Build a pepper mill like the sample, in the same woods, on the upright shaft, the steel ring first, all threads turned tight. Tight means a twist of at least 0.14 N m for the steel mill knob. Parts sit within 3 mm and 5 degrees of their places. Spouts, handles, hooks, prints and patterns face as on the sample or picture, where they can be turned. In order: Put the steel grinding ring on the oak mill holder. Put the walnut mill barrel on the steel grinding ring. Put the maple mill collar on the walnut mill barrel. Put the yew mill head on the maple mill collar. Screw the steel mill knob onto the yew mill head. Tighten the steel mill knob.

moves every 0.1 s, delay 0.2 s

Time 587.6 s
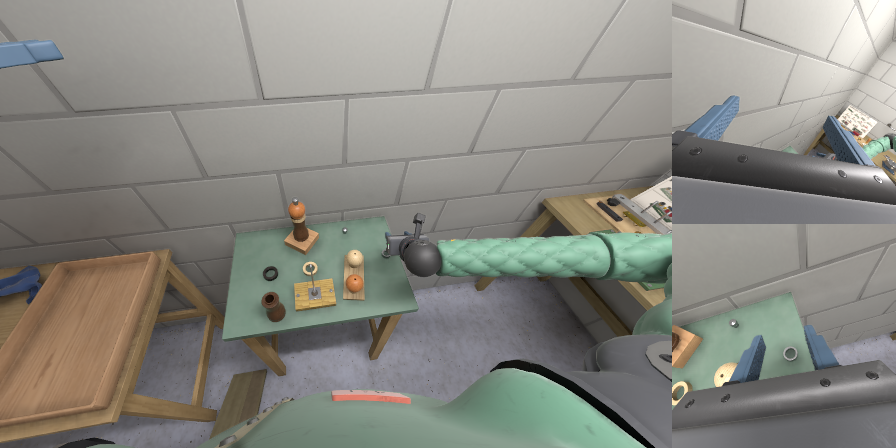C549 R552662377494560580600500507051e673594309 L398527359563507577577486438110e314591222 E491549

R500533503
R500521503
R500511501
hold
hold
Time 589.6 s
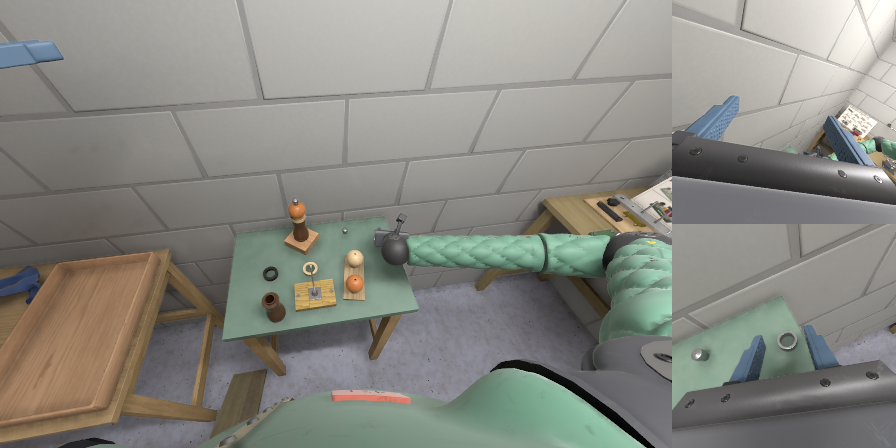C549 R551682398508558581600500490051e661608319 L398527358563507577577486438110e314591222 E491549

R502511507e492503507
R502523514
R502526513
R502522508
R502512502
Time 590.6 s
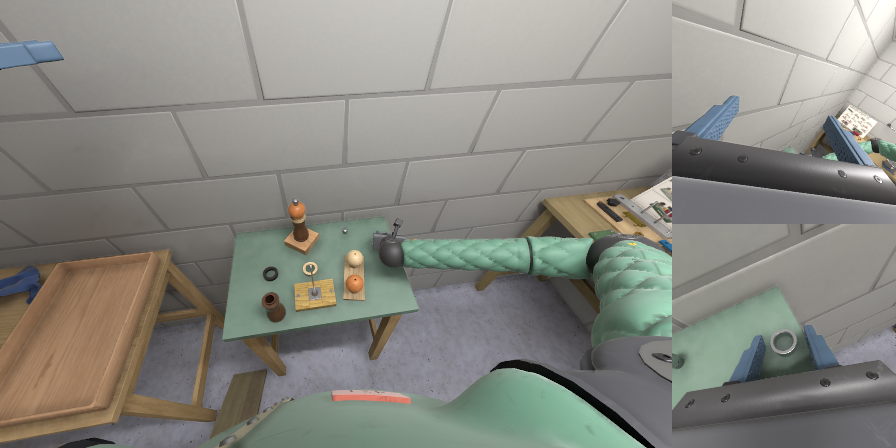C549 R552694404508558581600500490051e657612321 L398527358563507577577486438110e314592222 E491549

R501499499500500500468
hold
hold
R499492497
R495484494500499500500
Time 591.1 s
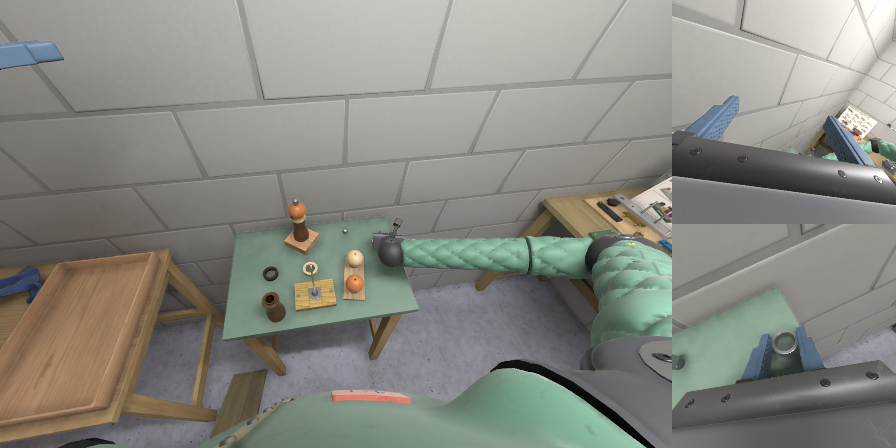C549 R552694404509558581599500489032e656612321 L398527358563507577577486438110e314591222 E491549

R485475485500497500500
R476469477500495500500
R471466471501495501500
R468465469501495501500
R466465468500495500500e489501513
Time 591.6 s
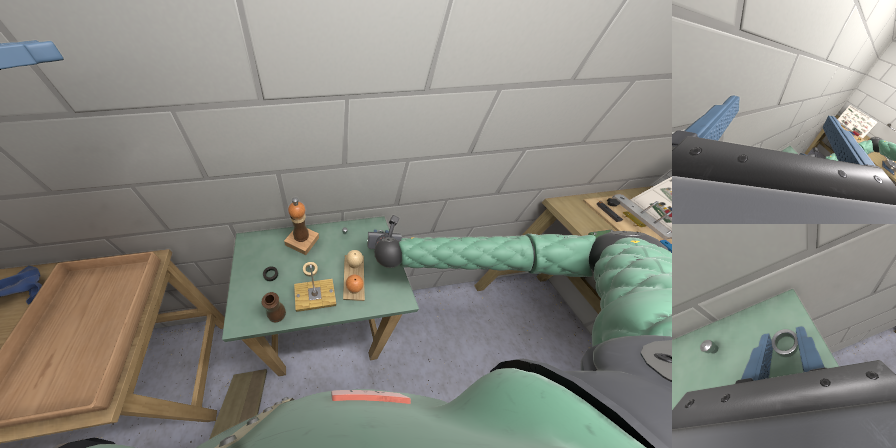C549 R544683397505558581600499494032e657610321 L398527358563507577577486438110e314592222 E491549

R466465469500494500500
R465466469500494500500
R467468468500495500500
R465467467500495500500
R466468468500494500500
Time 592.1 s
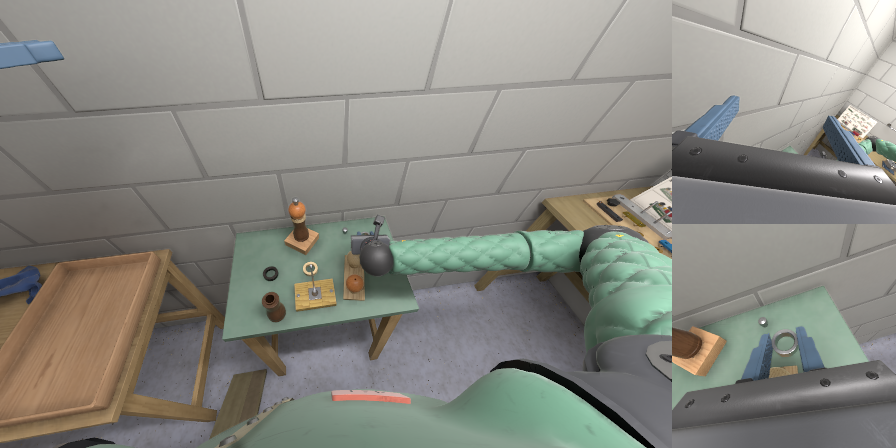C549 R525664380497558581600500504032e652611326 L398527358563507577577486438110e314591222 E491549

R465470467500494500500
R464471466500495500500e466511522
R463473466500495500500
R463475466500495500500
R463479463500495500500
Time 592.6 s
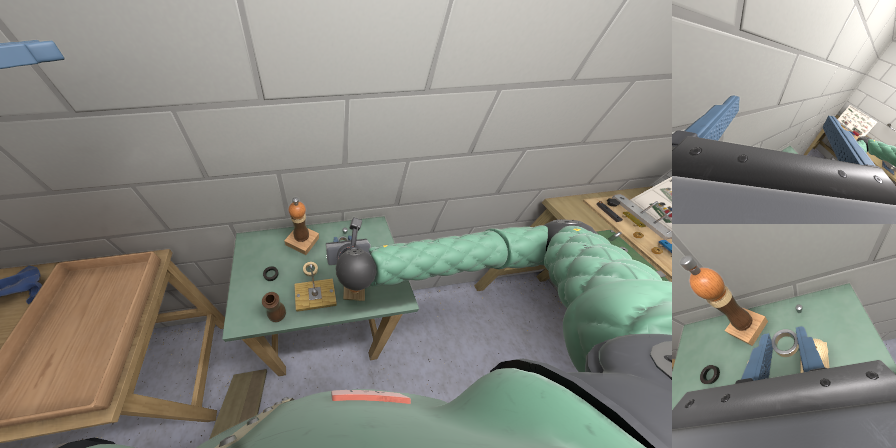C549 R506648362489558580599500514032e638617336 L398527358563507577577486438110e314591222 E491549

R463483461500494501500
R471491467500495501500
R479495474501497500500
R490498485
R498499495500499500500
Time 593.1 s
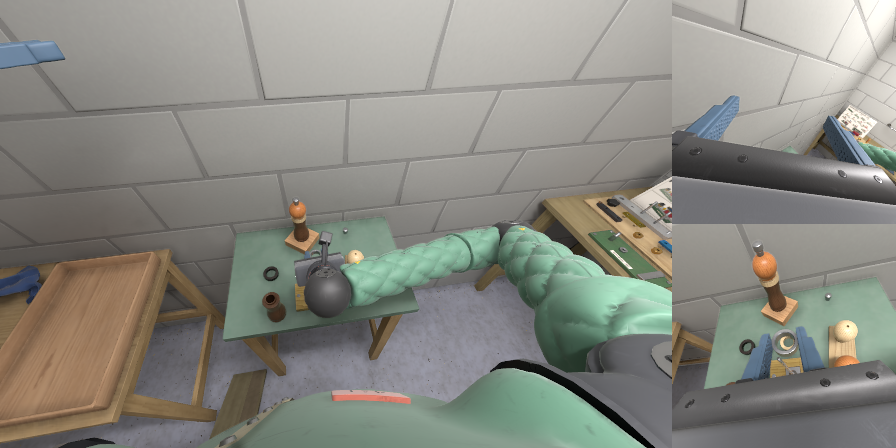C549 R488640344481559579597500524032e616627344 L399527358563507577577486438110e315591222 E491549

R502499499
hold
R501500499
R500510499
R500521498
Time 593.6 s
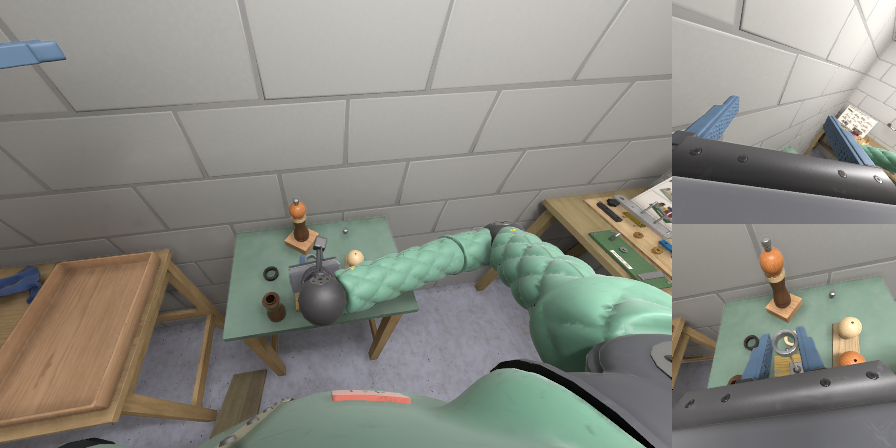C549 R486640341480558579597500525032e611629344 L399527358563507577577486438110e314590222 E491549

R501534498
R501543499
R501547499500500501500
R501548499e505510488
R502548499e503509490
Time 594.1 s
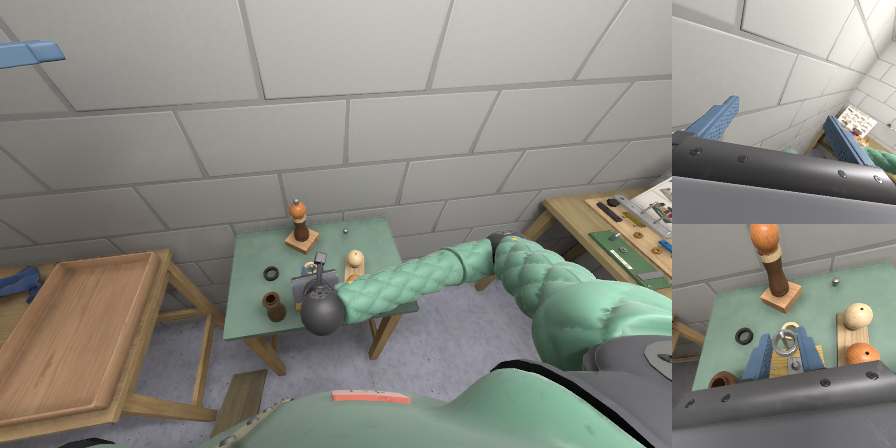C549 R485657341480558579597500524032e614632340 L399527358563507577577486438110e314591222 E491549

R501547498e502510490
R501538499
R501530499
R502522499
R502515499
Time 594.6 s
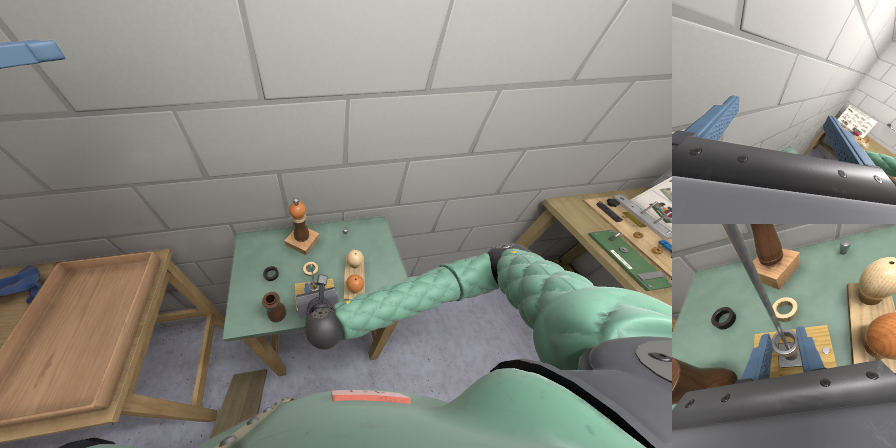C549 R485681342480558579597500524032e617638333 L399527359563507577577486438110e314591222 E491549

R501511499
R501509499
R501505498
hold
hold
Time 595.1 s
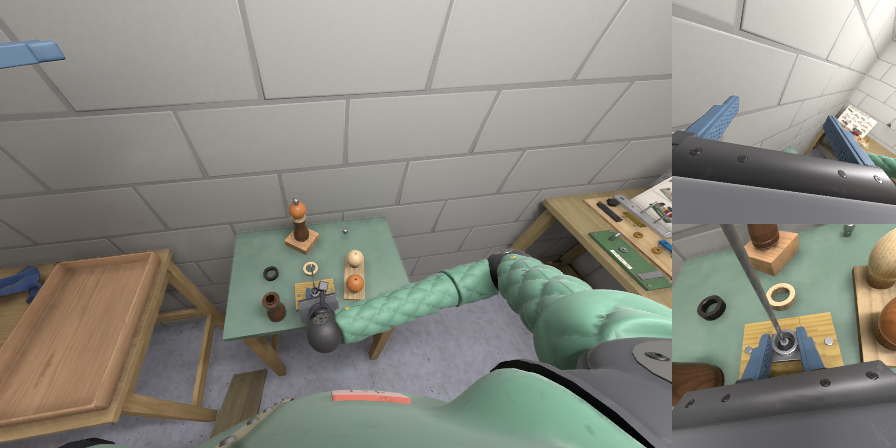C549 R486688342480558579597500524032e617640331 L399527359563507577577486438110e314591222 E491549

hold
R501500499500500500514
hold
hold
hold
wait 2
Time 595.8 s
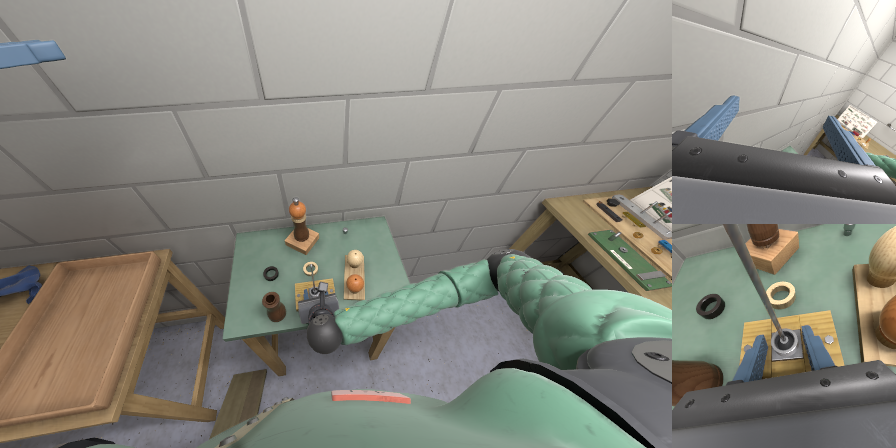C549 R486689341480558579597500524046e617641331 L399527359563507577577486438110e314591222 E491549

R503490491
R505483483
R505482480500497500500
R503484482500493500525
R499484481500488500500
R495484478499484500500e507483512
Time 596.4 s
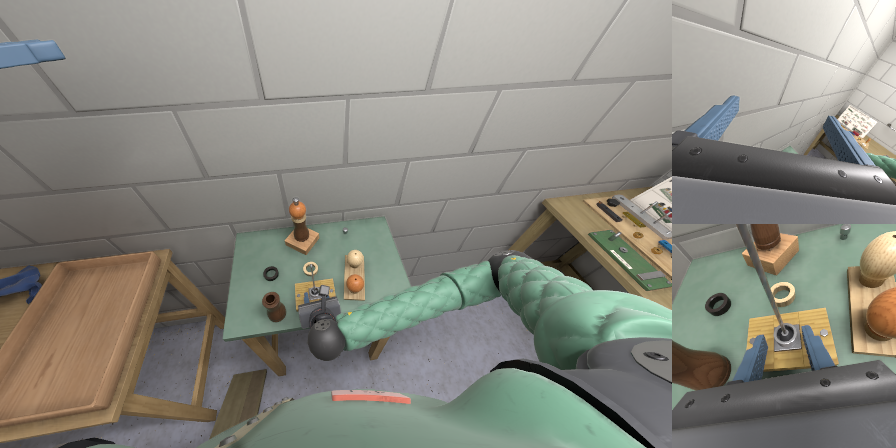C549 R487684336479558578597500526046e618641330 L399527358563507577577486438110e314591222 E491549

R490485477499482500500
R487486478500481500500
R483488479500481500500
R479490480499481500500
R476493483499481499500
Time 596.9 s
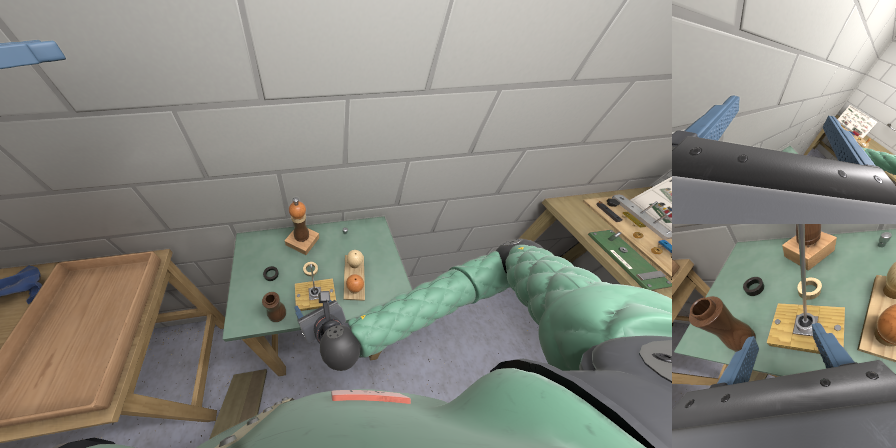C549 R483676325458559569585500552071e621633335 L399527359563507577577486438110e314591222 E491549

R475495486499482500500
R479498491499486500500
R485499494500489500500
R492499497500494500500
hold
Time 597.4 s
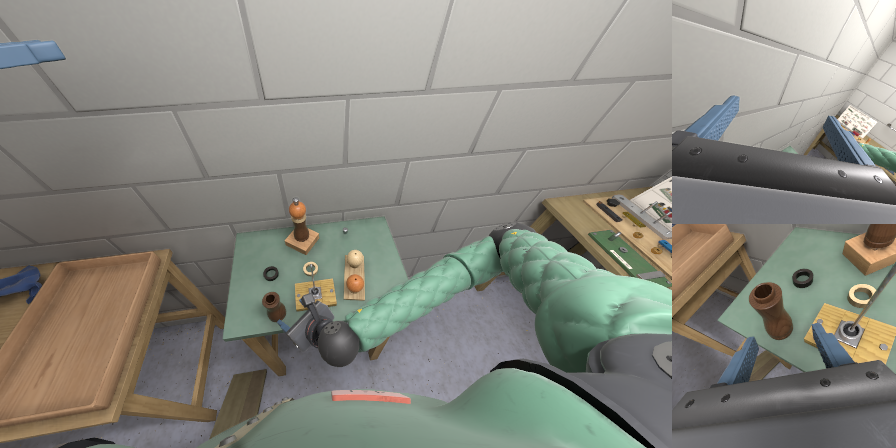C549 R470673317439560551564500577071e616627343 L399527359563507577577486438110e314591222 E491549

hold
hold
hold
R493504505
R484510512
R475515518500499500500e476500512
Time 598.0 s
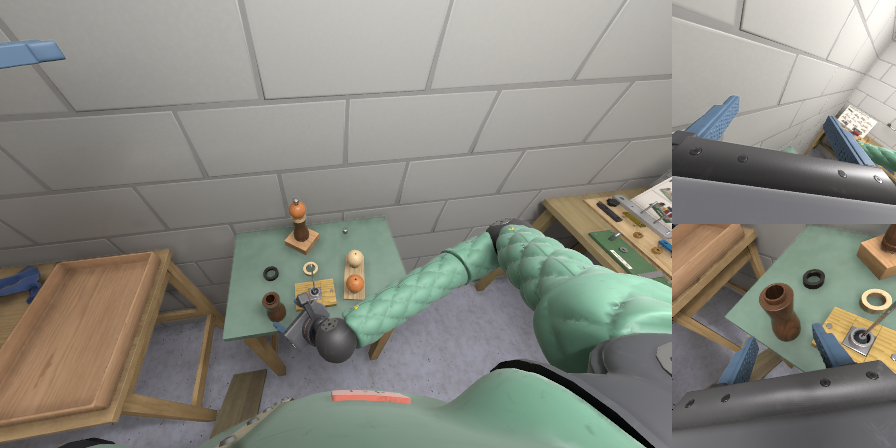C549 R468673316436560548560500580071e615626345 L399527358563507577577486438110e314591222 E491549

R473516519e474500512
R477514516e478501508
R486508510e485501505
R494503505e491500503
Re496499502
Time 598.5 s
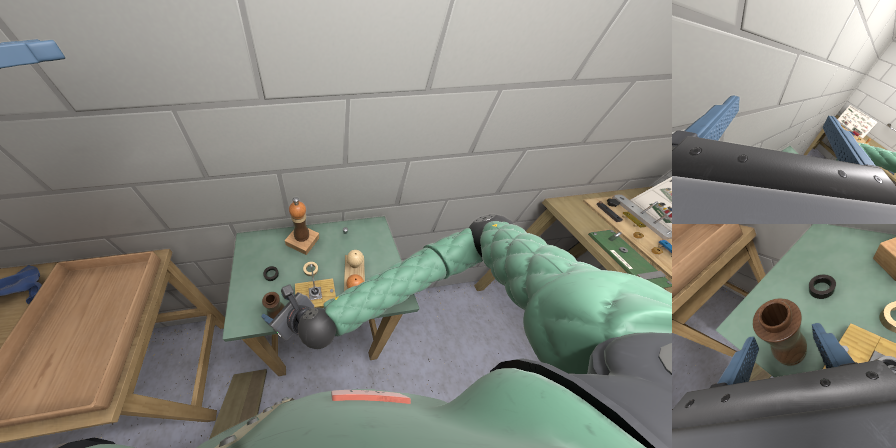C549 R456681325436560548560500580071e605627348 L399527359563507577577486438110e315590222 E491549

hold
R501499499500500500460
R501500499500500500460
R501499499500500500460
R501499499500500500460
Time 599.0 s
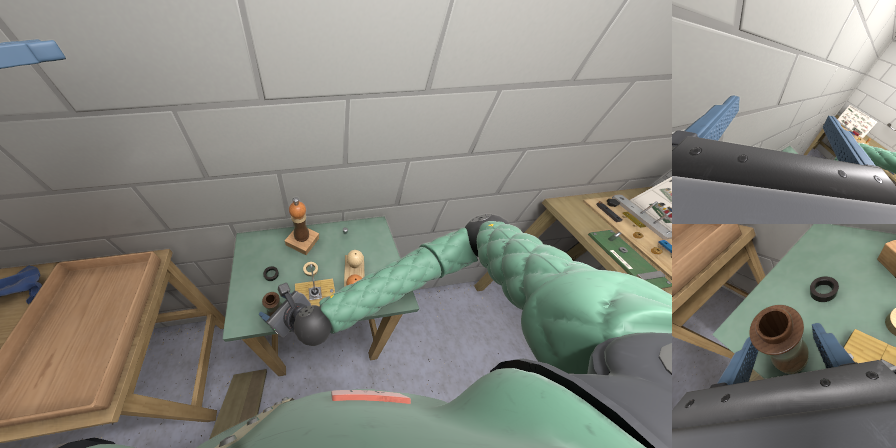C549 R454682326436560548560500580063e603627349 L399527358563507577577486438110e314590222 E491549

R501499499500500500490
R501499499500500500490
R501499499500500500490
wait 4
R501486499500498500500
R502471500500496500500
R505457503500493500500
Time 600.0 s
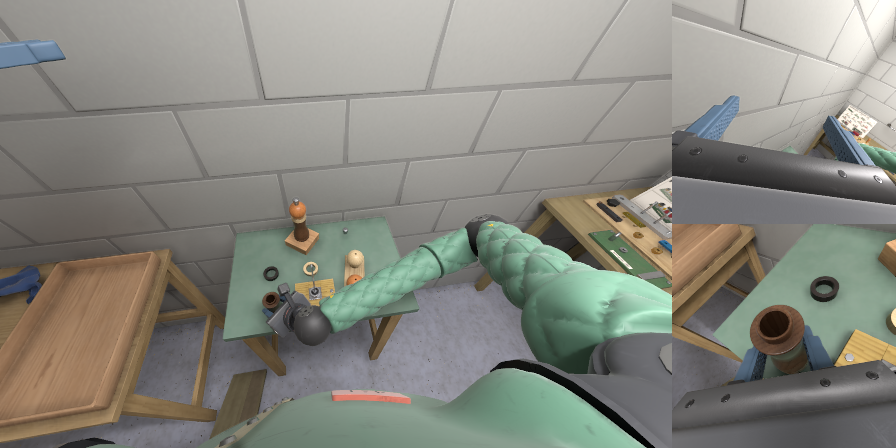C549 R454682326436561547559500580044e603627349 L399527358563507577577486438110e314590222 E491549

R508450505500491501500
R512446508500490501500
R514448511500490500500
R516449512500490500500
R518449513500489500500
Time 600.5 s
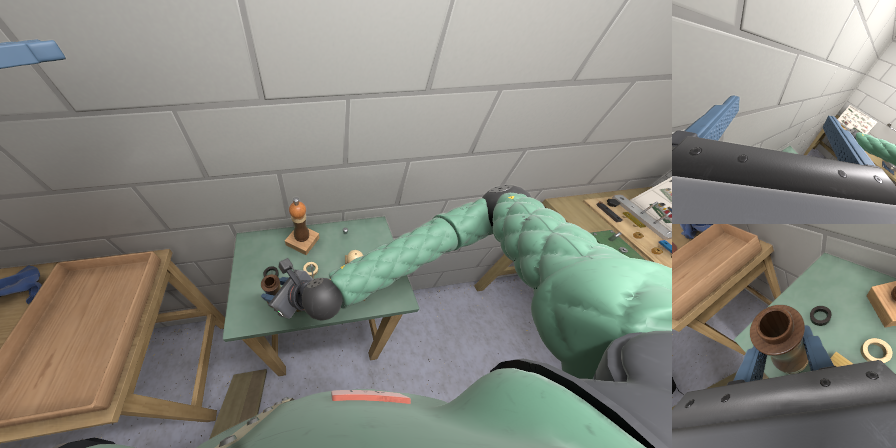C549 R458658329430560537547500588044e610610357 L399527358563507577577486438110e314590222 E491549

R522453513500489500500
R526457513500490500500
R534464512500490500500
R540472511500490500500
R538483508500492500500
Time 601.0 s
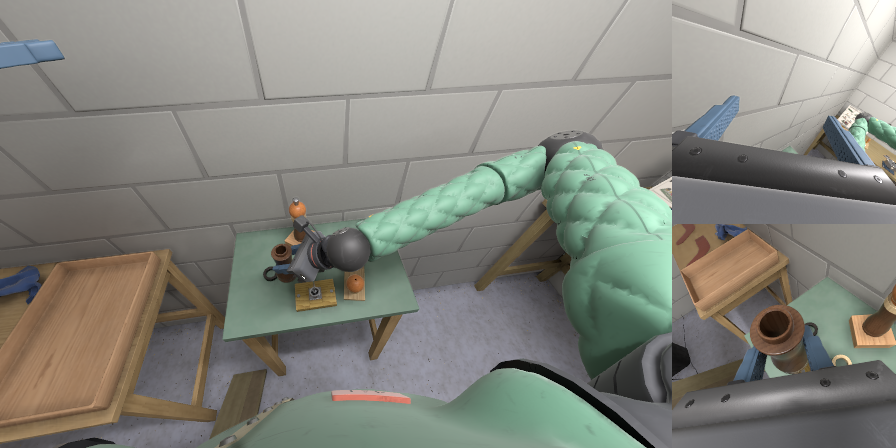C549 R469634336424561524530500595044e626577361 L399527358563507577577486438110e314591222 E491549

R529494504500494500500
R516500502
R506500501
hold
hold
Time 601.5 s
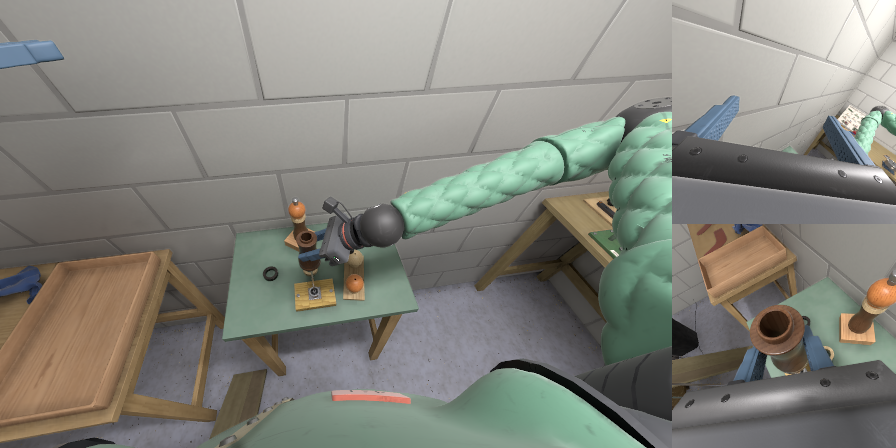C549 R483628340422560515519500598044e643557353 L398527358563507577577486438110e314591222 E491549

hold
hold
R503499498
R503500498
hold
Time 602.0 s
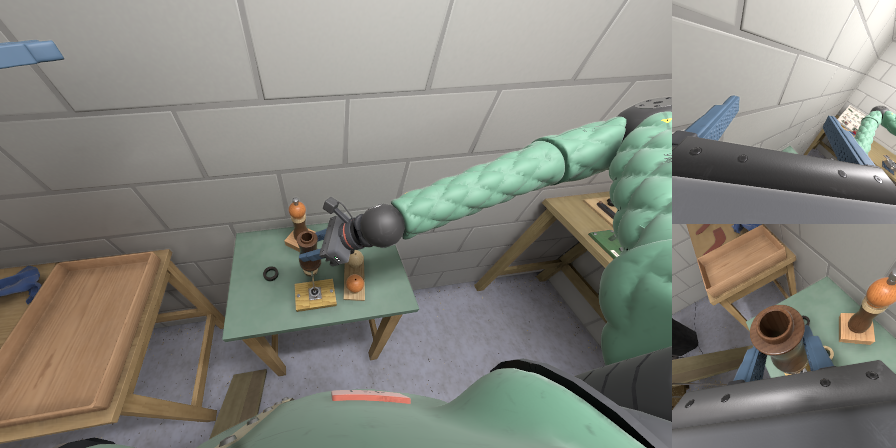C549 R483628340422561515519500598044e644557352 L398527358563507577577486438110e314591222 E491549

hold
hold
R501509499
R501522499
R501534499501500501500
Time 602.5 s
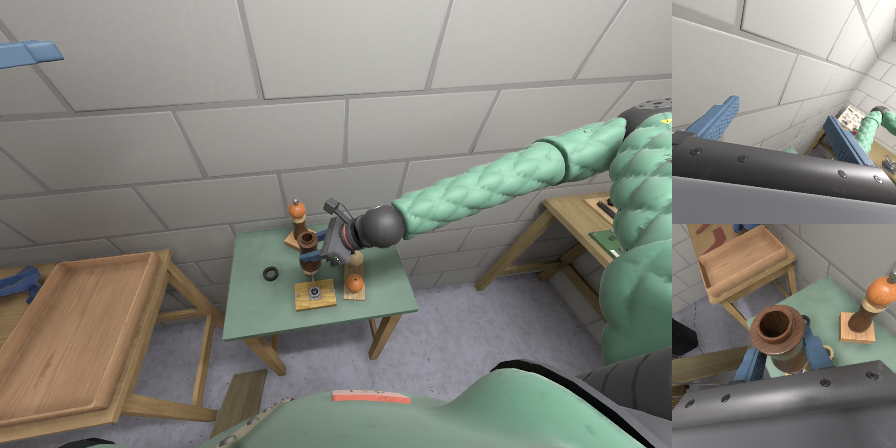C549 R483629340422561515519500598044e644557352 L398527358563507577577486438110e314591222 E491549

R501542499
R501547499
R501547499
R501549499
R502547498
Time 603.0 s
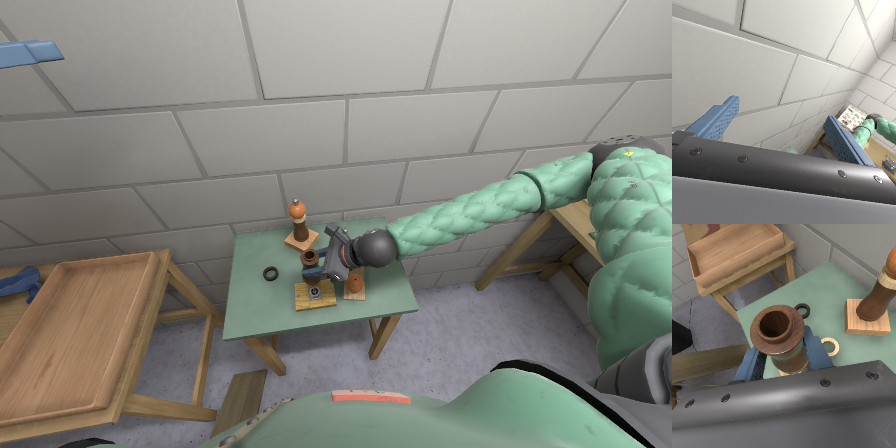C549 R483650340421560515519500598044e644573351 L398527358563507577577486438110e314591222 E491549

R502539498
R502530499
R501522499
R501514499
R501510499
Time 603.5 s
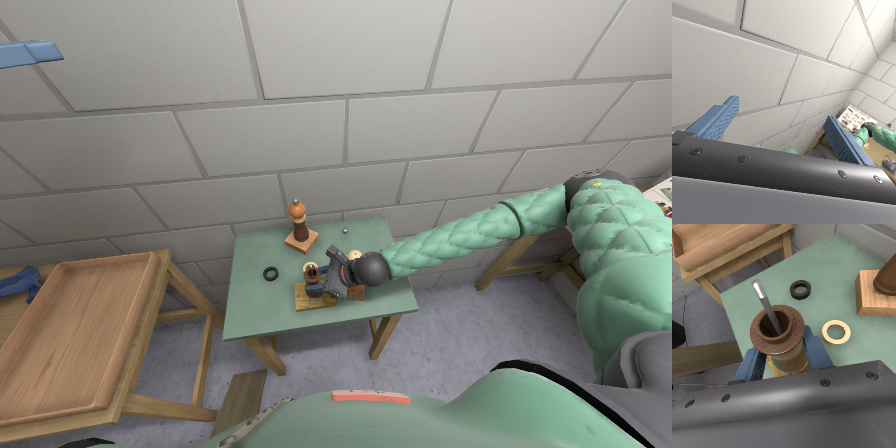C549 R483672340421560515519500598044e642590347 L398527358563507577577486438110e314591222 E491549

R502509500
R502505499
R501500499
hold
hold
